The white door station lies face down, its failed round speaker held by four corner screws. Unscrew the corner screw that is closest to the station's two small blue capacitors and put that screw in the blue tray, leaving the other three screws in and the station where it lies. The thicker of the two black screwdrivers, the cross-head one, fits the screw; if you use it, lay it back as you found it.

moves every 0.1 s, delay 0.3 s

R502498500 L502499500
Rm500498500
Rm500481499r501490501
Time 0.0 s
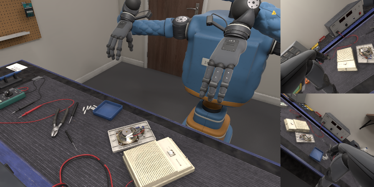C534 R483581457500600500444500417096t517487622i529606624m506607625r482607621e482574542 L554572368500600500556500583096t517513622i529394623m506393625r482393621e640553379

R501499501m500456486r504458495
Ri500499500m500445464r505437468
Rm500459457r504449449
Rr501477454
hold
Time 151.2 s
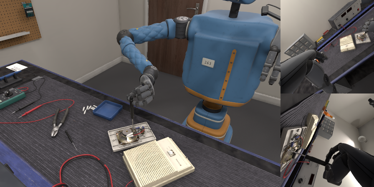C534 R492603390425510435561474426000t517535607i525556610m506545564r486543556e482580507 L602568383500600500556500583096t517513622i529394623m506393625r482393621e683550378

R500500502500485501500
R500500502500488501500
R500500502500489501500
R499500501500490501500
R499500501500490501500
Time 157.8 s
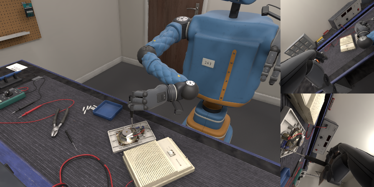C534 R491602392410519539457476413000t517534608i525555609m506545563r486543556e510587463 L602568382500600500556500583096t517513622i529394623m506393625r482393621e683550378

hold
hold
hold
R500499501
R501500501
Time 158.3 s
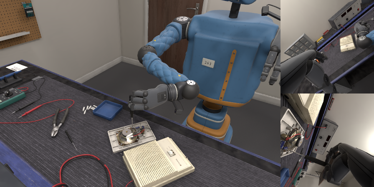C534 R492601391410519539457476413000t517534608i525555609m506545563r486543556e510587462 L602568382500600500556500583096t517513622i529394623m506393625r482393621e683550378

R501501502
R500501502
R500501502
R500501502
R500501502
R500501502
R500502502
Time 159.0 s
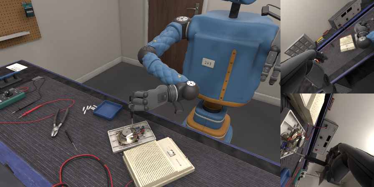C534 R492602391410519539457476413000t517534608i525555609m506545563r486543556e510587462 L602568382500600500556500583096t517513622i529394623m506393625r482393621e683550378

R500502502
Rt502508497i499492495
Rt502509496i499490494m500500501
Rt502511495i499489493
Rt503512494i499488492
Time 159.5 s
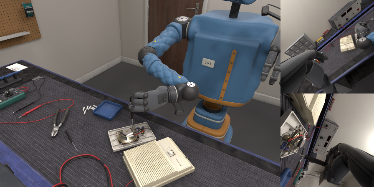C534 R492603391410519539457476413000t517534608i525555609m506545563r486543556e510588462 L602568382500600500556500583096t517513622i529394623m506393625r482393621e683550378

R500500502t503514493i499487490
R501500502500497500500
R501500502500494500500
R500500502500491500500e489497509
R500500503500489501500
R500500503500486501500
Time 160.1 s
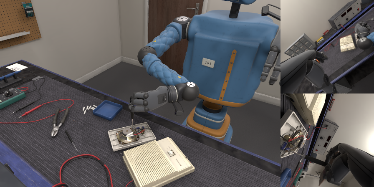C534 R492603391410519538458476413000t517534608i525555609m506545564r486543556e510588463 L602568382500600500556500583096t517513622i529394623m506393625r482393621e683551378

R500500503500483501500
R500500504499482502500
R501500504499482502500
R501500503500481501500
R500500503500481501500e480493526
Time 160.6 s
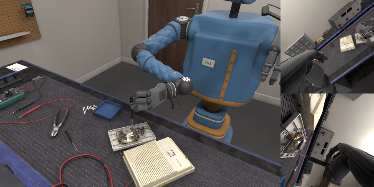C534 R492603391403518519477475406000t517534608i525555609m506545564r486543556e501587471 L602568382500600500556500583096t517513622i529394623m506393625r482393621e683550378

R500500504499482502500
R500500503499481502500
R500500503499481501500
R500500504500481501500
R500500503500481502500
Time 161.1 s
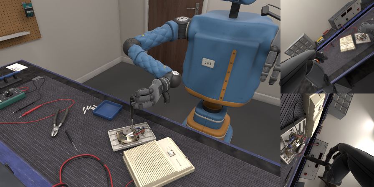C534 R492603391403515482514473405000t517535607i525556609m506545564r486543556e491584485 L602568382500600500556500583096t517513622i529394623m506393625r482393621e683551378

R500500503499481501500e490493527
R500500503499481501500
R500499503499481502500
R500500503500481502500
R499500503500481501500
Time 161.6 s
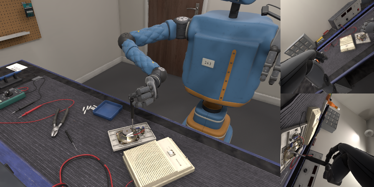C534 R493603391415512449546473416000t517535607i525556609m506545564r486543556e483582501 L602568383500600500556500583096t517513622i529394623m506393625r482393621e683551378

R499499503499481501500
R500499503499482502500
R500500502500484502500
R500500502500488501500
R500500502500490501500e501509506
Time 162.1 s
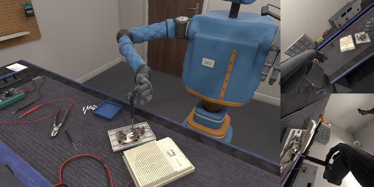C534 R493603391434509425571473434000t517535607i525556609m506545564r486543556e481582514 L602568383500600500556500583096t517513622i529394623m506393625r482393621e683551378

R499500502500490501500
R498500502500490501500t504512495i499485489
R500500501500490501500
R501500501500489501500
R501500501500486501500
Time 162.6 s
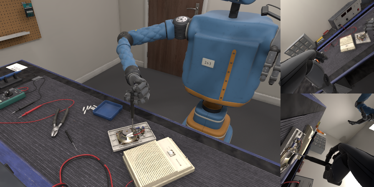C534 R493603391456507411586475456000t517535607i525556610m506545564r486543556e481587519 L602568383501600500556500583096t517513622i529394623m506393625r482393621e683551378

R500499502499483501500
R499500502500481502500
R499500501500481502500
R500500501500481502500
R500500501500481501500
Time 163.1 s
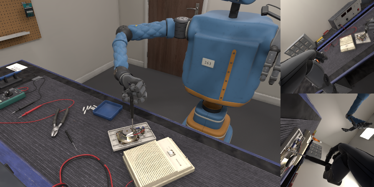C534 R493603391478505403594477477000t517535607i525556610m506545564r486543556e480576515 L602568383501600500556500583096t517513622i529394623m506393625r482393621e683551378

R499500501500481501500
R499500501499481502500e512500463
R500500501499482502500
R500500500499483502500
R501500500500488501500
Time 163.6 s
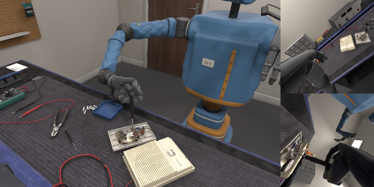C534 R493603391513504401597479512000t517535607i525556610m506545564r486543556e482571502 L602568383501600500556500583096t517513622i529394623m506393625r482393621e683551378

hold
hold
hold
R501497501
R501494500
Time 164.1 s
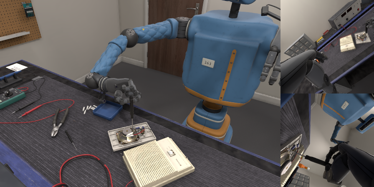C534 R493603391536505407592482535000t517535607i525556610m506545564r486543556e488574488 L602568382501600500556500583096t517513622i529394623m506393625r482393621e683550378

R501492500
R502491501499501500500t504510497i499486489
R502492501499506499500t503506498i499490492m500500499
R502495501500511499500t502505499i499492494
R502497502501515499500t502506498i499491493
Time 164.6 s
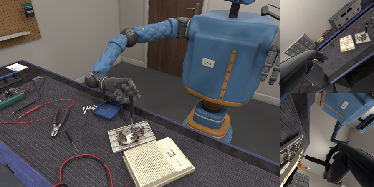C534 R493602391536505407592482535000t517535607i525556610m506545564r486543556e488573488 L602568382501600500556500583096t517513622i529394623m506393625r482393621e683550378

R502496501500518498500i499491494
R503497501500520498500t502508497i499490493
R503497501501522498500t502509496i499489492
R503497500501524497500t503511496i499488492
R503497500501524497500t503512495i499487491
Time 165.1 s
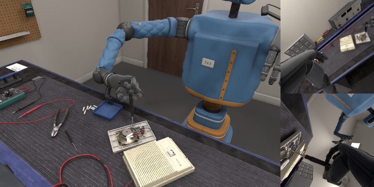C534 R493600391514504401597479513000t517534608i525555609m506545563r486543556e483568500 L602568383501600500556500583096t517513622i529394623m506393625r482393621e683550378

R502498501501519498500t503513494i499486490
R501499501501513499500
R501499500500511499500t503511495i499487491
R502498500500511499500t502507498i499491494
R502498501500511499500t502505498i499492495
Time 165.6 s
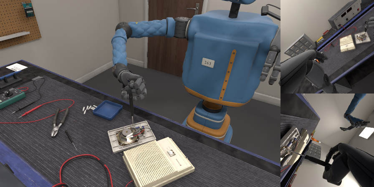C534 R493599391474507404593475473000t517534608i525555609m506545563r486543556e480573515 L602568383501600500556500583096t517513622i529394623m506393625r482393621e683550378

R502497501500510500500
R502498501500509500500t502506497i499492494
R503498500500509499500t502506498i499492495
R502498500500509499500
R501498500501509500500
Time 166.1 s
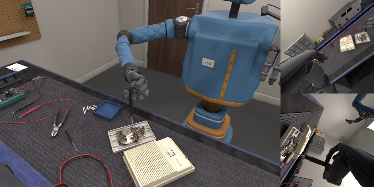C534 R492599391457508410586474456000t517534608i525555609m506545563r486543556e481585519 L602568383501600500556500583096t517513622i529394623m506393625r482393621e683550378

R500499500501509500500
R501499500500511499500t502507497
R502498499500518498500t502506498
R502498498501526497500t502507498
R502499498502530497500e509496457
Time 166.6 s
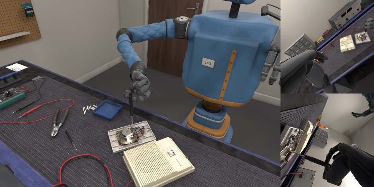C534 R492599391442510419577473442000t517533608i525555609m506545563r486543556e480581516 L602568383501600500556500583096t517513622i529394623m506393625r482393621e683550378

R502500499502531498500t502509497i499491494m500500501
R502500499502530498500t502510496i499490493
R501500499502529497500t502511495i499488492
R500499498501528497500t503512494i499487491e524506455
R501499498500527498500t503514494i499486490
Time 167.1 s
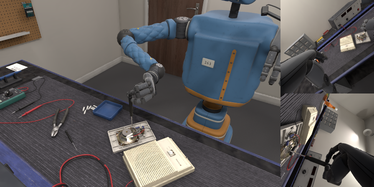C534 R491600390412514455540472413000t517534608i525555609m506545563r486543556e484579498 L602568382501600500556500583096t517513622i529394623m506393625r482393621e683551378

R501499498500525498500
R500500499501523498500
R500500500500521499500t503512494i499488491
R500500500500519499500t503513494i499487491
R500500499500517499500t503512494i499488491e523500478
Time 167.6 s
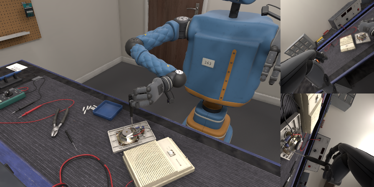C534 R491601391402520504491474404000t517534608i525555609m506545564r486543556e496583476 L602568382501600500556500583096t517513622i529394623m506393625r482393621e683550378

R500499500500514499500t502508497i499491494m500500499
R500498501500508499500t502506498i499493495
hold
hold
R500499501
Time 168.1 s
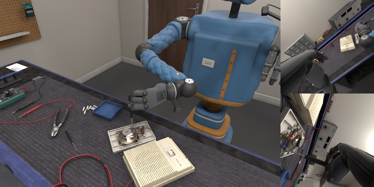C534 R491602391410521537458476412000t517534608i525555609m506545564r486543556e508584463 L602568382501600500556500583096t517513622i529394623m506393625r482393621e683550378

hold
hold
R501499501
hold
R500500501
R500501501
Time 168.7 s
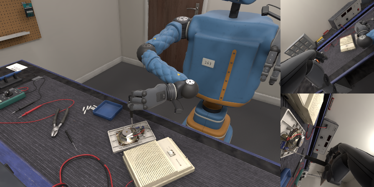C534 R491602391410522539456476413000t517534608i525555609m506545563r486543556e509584462 L602568382500600500556500583096t517513622i529394623m506393625r482393621e683550378

R501501502
R501501502
R500502502
R500502502
R500502502t502508497i499491494
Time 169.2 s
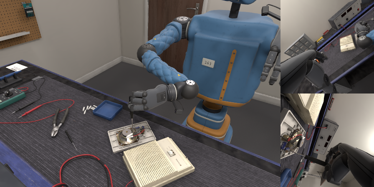C534 R491602391410522539457476413000t517534608i525555609m506545563r486543556e510585462 L602568382500600500556500583096t517513622i529394623m506393625r482393621e683550378

Rt502509496i499490493m500500501
Rt502510495i499489492
Rt503512495i499488492
Rt503513494i499487491
Rt503514493i499486490
R500501502500497500500
R500501502500494500500
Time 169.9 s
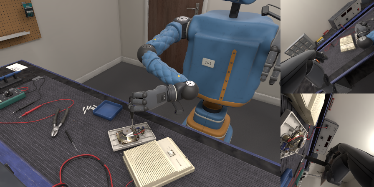C534 R491603391410522539457476413000t517534608i525555609m506545564r486543556e510585462 L602568382500600500556500583096t517513622i529394623m506393625r482393621e683550378

R500501503500491501500
R500501503500489501500
R500501502500486501500
R500501502500483501500
R500501503500482501500
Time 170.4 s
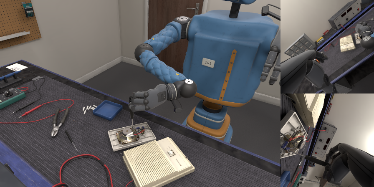C534 R492603391407521529466475409000t517534608i525555609m506545564r486543556e506585465 L602568382500600500556500583096t517513622i529394623m506393625r482393621e683550378

R500501504500482501500e479495524
R500501503499481502500e480493525
R500500503499481502500
R500500503500482501500
R500500503500482501500
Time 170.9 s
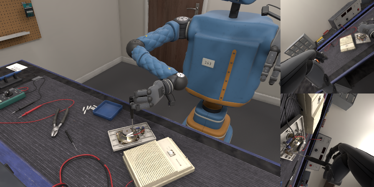C534 R492603391402519498497474404000t517535607i525555609m506545564r486543556e496584476 L602568382500600500556500583096t517513622i529394623m506393625r482393621e683551378

R500501503500481502500
R500500503499481502500
R500500503499481501500
R500500503500481501500e489492528
R500500503500481502500t504512495
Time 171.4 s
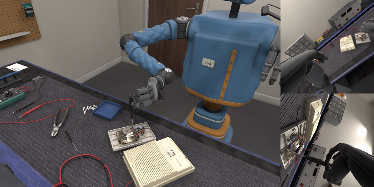C534 R492603390408515465530473408000t517535607i525556610m506545564r486543556e487581491 L602568383500600500556500583096t517513622i529394623m506393625r482393621e683551378

R500500502499481502500
R500500503499481501500
R500500503500481501500
R500500502500481501500
R500500502499482501500
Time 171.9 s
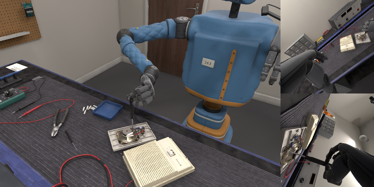C534 R492603390424512436560473425000t517535607i525556610m506545564r486543556e482579506 L602568383500600500556500583096t517513622i529394623m506393625r482393621e683551378

R500500502499485501500
R500500502500488501500
R500499502500489501500e502513506
R499500502500490501500
R498500502500492501500
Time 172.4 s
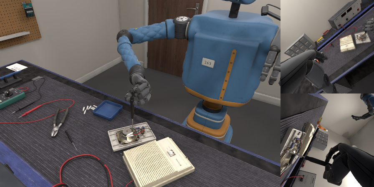C534 R493603390446510417579474445000t516535607i525556610m506545564r486543556e481583516 L602568383500600500556500583096t517513622i529394623m506393625r482393621e683551378

R499501501500492501500e498490496
R501500501500490501500
R501500501500489501500
R500500501500486501500i499485488
R500500501500483501500
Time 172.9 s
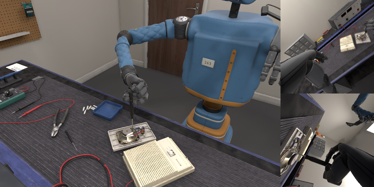C534 R493603390462508408589476461000t517535607i525556610m506545564r486543556e481584518 L602568383501600500556500583096t517513622i529394623m506393625r482393621e683551378

R500500502500481502500
R500500502500481502500
R499501501500481502500
R499501501499481502500
R500501501500482502500
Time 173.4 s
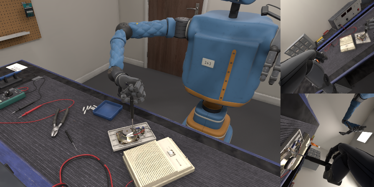C534 R493603390490507401597478489000t517535607i525556610m506545564r486543556e480572511 L602568383501600500556500583096t517513622i529394623m506393625r482393621e683551378

R500501501500482502500
R499501500500481502500e517507458
R500501501500483501500
R502501501500491501500
hold
